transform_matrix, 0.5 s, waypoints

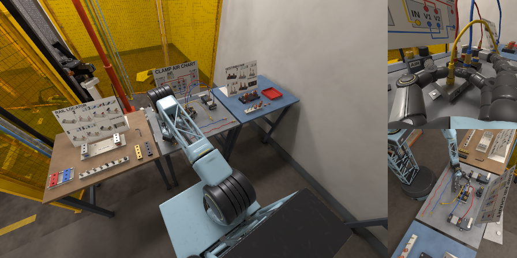R 843 -186 64, 66 -75 1, -75 -66 0, 9, tips 0 -20 158, 30 94 176, 0 13 161, -30 106 172. Camera 7 166 929, 56 -31 -77, -49 -87 0
matrix: -0.007 -0.751 0.660 0.843 0.005 -0.660 -0.751 -0.186 1.000 -0.002 0.008 0.064; gripper: 0.009; thumb: 0.000 -0.020 0.158; index: 0.030 0.094 0.176; middle: 0.000 0.013 0.161; ring: -0.030 0.106 0.172

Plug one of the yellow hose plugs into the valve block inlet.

matrix: 0.021 -0.731 0.682 0.824 0.010 -0.682 -0.731 -0.169 1.000 0.022 -0.007 0.069; gripper: 0.035; thumb: 0.000 -0.030 0.158; index: 0.030 0.121 0.160; middle: 0.000 0.027 0.161; ring: -0.030 0.120 0.161
